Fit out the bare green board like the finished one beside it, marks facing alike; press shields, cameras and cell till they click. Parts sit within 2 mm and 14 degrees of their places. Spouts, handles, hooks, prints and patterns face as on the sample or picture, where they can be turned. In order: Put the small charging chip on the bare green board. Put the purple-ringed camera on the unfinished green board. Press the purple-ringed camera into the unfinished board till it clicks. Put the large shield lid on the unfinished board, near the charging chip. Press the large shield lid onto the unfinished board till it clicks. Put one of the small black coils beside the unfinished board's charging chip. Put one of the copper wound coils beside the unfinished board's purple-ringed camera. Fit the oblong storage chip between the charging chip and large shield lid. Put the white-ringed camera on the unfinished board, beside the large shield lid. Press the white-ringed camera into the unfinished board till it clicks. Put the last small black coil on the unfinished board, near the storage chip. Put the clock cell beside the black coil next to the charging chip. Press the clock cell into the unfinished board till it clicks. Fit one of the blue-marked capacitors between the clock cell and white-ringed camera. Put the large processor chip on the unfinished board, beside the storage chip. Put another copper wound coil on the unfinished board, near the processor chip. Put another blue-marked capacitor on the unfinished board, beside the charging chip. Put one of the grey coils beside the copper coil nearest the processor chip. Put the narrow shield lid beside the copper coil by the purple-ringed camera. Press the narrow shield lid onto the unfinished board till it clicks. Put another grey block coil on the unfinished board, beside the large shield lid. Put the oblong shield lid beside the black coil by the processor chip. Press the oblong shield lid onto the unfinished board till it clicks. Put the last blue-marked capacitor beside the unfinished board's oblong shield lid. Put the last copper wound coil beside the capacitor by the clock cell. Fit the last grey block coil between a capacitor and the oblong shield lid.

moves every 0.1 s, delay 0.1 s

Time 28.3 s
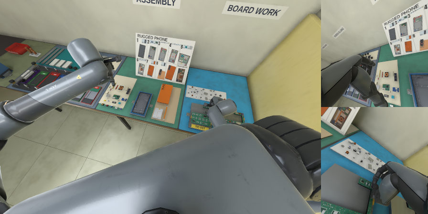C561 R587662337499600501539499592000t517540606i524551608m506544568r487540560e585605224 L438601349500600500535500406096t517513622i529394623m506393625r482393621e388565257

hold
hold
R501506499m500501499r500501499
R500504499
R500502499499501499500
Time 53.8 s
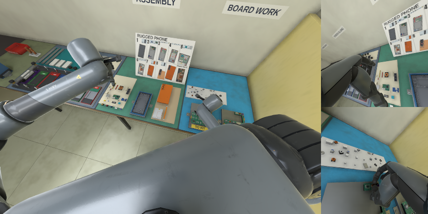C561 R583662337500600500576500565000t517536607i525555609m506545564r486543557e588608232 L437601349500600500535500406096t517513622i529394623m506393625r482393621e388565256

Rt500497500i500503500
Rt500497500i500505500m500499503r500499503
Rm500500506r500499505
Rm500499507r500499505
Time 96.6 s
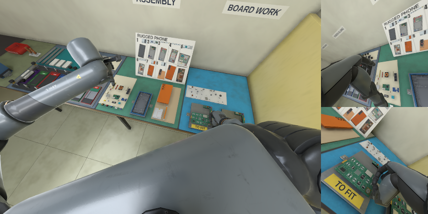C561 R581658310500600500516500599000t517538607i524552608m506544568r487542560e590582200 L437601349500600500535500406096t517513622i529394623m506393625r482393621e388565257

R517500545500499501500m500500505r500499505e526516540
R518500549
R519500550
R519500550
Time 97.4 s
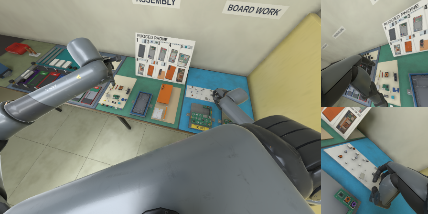C561 R597658352500600500516500599003t517532608i525560609m506543575r487540567e608593237 L437601349500600500535500406096t517513622i529394623m506393625r482393621e388565256

R517503546
R515506540501499500500
R511506529
R507506518
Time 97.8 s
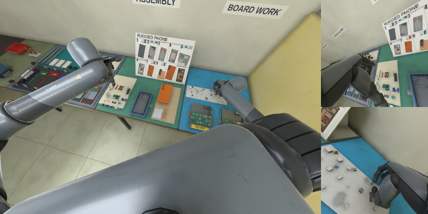C561 R604660371500600499515501599003t517532608i525560609m506543575r487540567e609594256 L437601349500600500535500406096t517513622i529394623m506393625r482393621e388565256

R503503508
hold
hold
R500500500
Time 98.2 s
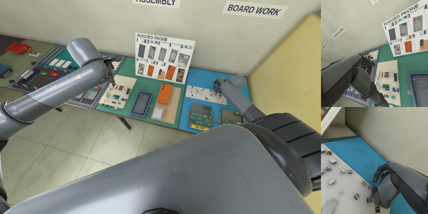C561 R606661375500600500515500599003t517532608i525560609m506543575r487540567e608595262 L437601349500600500535500406096t517513622i529394623m506393625r482393621e388565256

R500501500
R500503500499500500500
R500505500499500501500
R500507500
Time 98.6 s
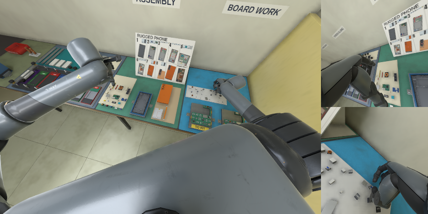C561 R606661375500600499515501599003t517532608i525560609m506543575r487540567e608595262 L437601349500600500535500406096t517513622i529394623m506393625r482393621e388565256

R500508499
R500506500
R500504500
R500503500
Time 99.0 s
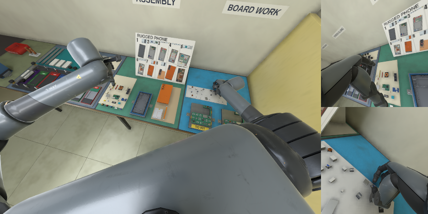C561 R606664375499600499515501599003t517532608i525560609m506543575r487540567e607596263 L437601349500600500535500406096t517513622i529394623m506393625r482393621e388565256

R500502500t500504500i500497500
Rt500506500i499495500
hold
Rt500504500i499495500
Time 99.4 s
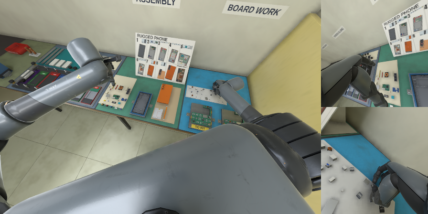C561 R606665375499600499515501599000t517536608i525557609m506543575r487540567e606596263 L437601349500600500535500406096t517513622i529394623m506393625r482393621e388565256

Rt500498500i500499500
Rt501501499i500498499m500500499r500500499
Rt501503498i500497498m500500497r500500497
R500498499t501503498i500497498
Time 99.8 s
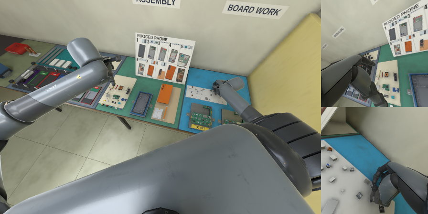C561 R606665375499600499515501599000t517537608i525555609m506543575r487540566e606596263 L437601349500600500535500406096t517513622i529394623m506393625r482393621e388565256

R500495499t501504498i500496498m500500497r500500497
R500491500m500500497r500500497
R500488499m500500497r500500497
R497486493500498500500m500500497r500500497
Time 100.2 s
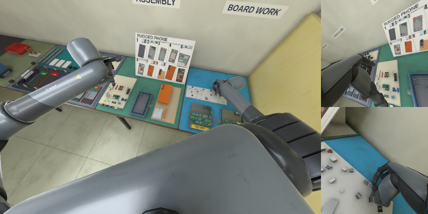C561 R606662375499600499515501599000t517537608i525554609m506544571r487540562e607595262 L437601349500600500535500406096t517513622i529394623m506393625r482393621e388565256

R494485485500496500500m500500497r500500497
R490488472500493500500
R485492460500491500500m500500497r500501498e513483464
R482496452500489500500e511481459
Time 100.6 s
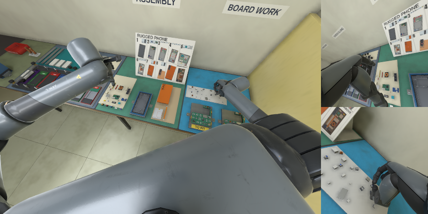C561 R602657366500600499507501600000t517537608i525554609m506544567r487540559e611592255 L437601349500600499535500406096t517513622i529394623m506393625r482393621e388565256

R480497447500487500500
R479499445500487500500m500501498r500501499
R479500446500487500500
R479500446500487500500
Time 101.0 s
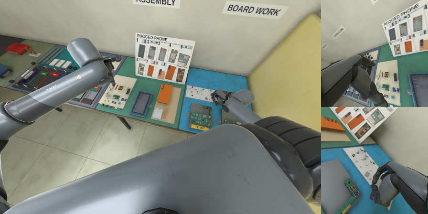C561 R593657342500600500488500599000t517537608i525554609m506544565r487542558e614583236 L437601349500600500535500406096t517513622i529394623m506393625r482393621e388565256

R480500447499487500500
R481501451499488501500
R483503456500490501500
R488505468500493501500
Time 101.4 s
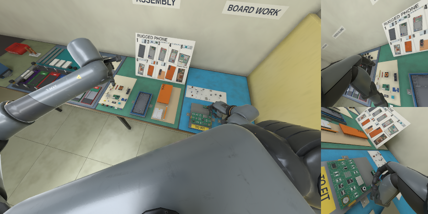C561 R585657320500600499470501595000t517537608i525554609m506545564r487542557e614571220 L437601349500600500535500406096t517513622i529394623m506393625r482393621e388566256

R492505480499495500500
R496504490499497500500
hold
hold
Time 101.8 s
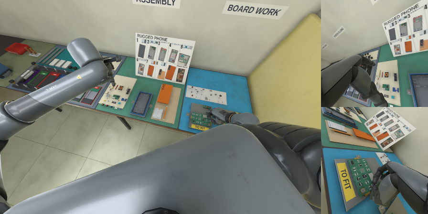C561 R582659312500600499464501593000t517537608i525554609m506545564r487542557e613567214 L437601349500600500535500406096t517513622i529394623m506393625r482393621e388565256

hold
R501502500
R501504501500501500500
R501506501
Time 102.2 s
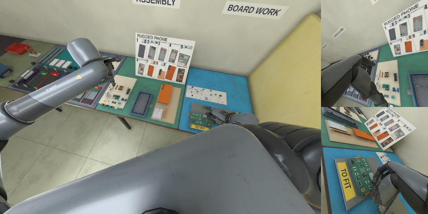C561 R582660312500600499464501593000t517537608i525554609m506545564r487542557e613567215 L437601349500600500535500406096t517513622i529394623m506393625r482393621e388565256

R501506500
R500505500
R500503500
R500502500
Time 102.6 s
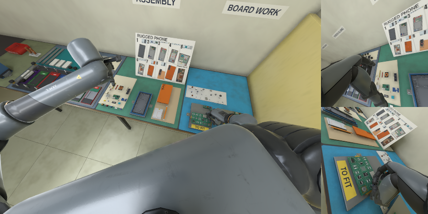C561 R582662312500600499465501594000t517537608i525554609m506545564r487542557e613569215 L437601349500600500535500406096t517513622i529394623m506393625r482393621e388565256

R500502500t500503499i500497499
Rt500501500i500499500
Rt500499500i500501500
Rt500498500i500502500
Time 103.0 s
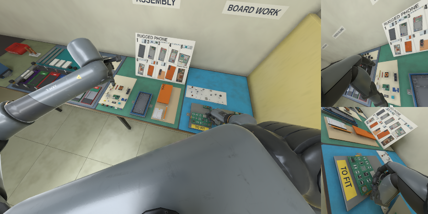C561 R582662312500600499465501594000t517536608i525554609m506545564r487542557e612569215 L437601349500600500535500406096t517513622i529394623m506393625r482393621e388565256

Rt500497500i500503500
Rt500496500i500505500m500499504r500499503
Rt500498500m500499507r500499505
Rm500499507r500499505
